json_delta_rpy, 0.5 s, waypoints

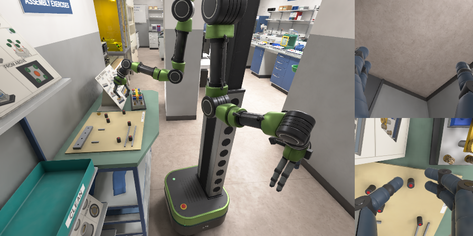R 481 -395 133, -2 -3 -100, -100 -7 2, 32, tips 0 -25 145, 12 24 146, -12 24 147. L -59 576 170, -4 6 -100, -95 -33 2, 126, tips 0 75 145, 12 -74 147, -12 -74 147. Base. Camera 447 871 649, -26 -82 -51, -96 29 2

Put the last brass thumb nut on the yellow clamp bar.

{"right": {"position": {"x": 167.0, "y": 62.6, "z": -35.0}, "rotation": {"roll": -0.6, "pitch": -1.3, "yaw": -1.7}, "thumb": {"thumb_x": 0.0, "thumb_y": -0.1, "thumb_z": 0.0}, "index": {"index_x": 0.0, "index_y": 0.1, "index_z": -0.1}, "middle": {"middle_x": 0.0, "middle_y": 0.5, "middle_z": -0.7}}, "left": {"position": {"x": 0.1, "y": 0.2, "z": -0.2}, "rotation": {"roll": 0.0, "pitch": -0.1, "yaw": 0.0}}}
